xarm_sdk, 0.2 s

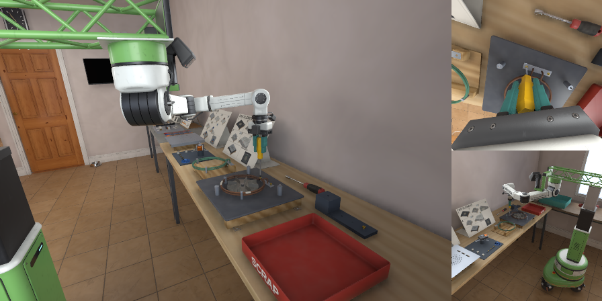R 789 151 188, -1 -1 -100, 48 -88 0, 27. Base. Camera 281 -658 479, 37 88 -29, 91 -40 -5
arm.set_servo_cartesian([788.8, 151.4, 188.0, -180.0, 0.9, 28.6])
arm.set_gripper_position(241)
base.move(0.0, 0.0, 0.0)

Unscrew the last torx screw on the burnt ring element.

arm.set_servo_cartesian([789.0, 151.5, 184.6, -180.0, 0.9, 12.6])
arm.set_gripper_position(4)
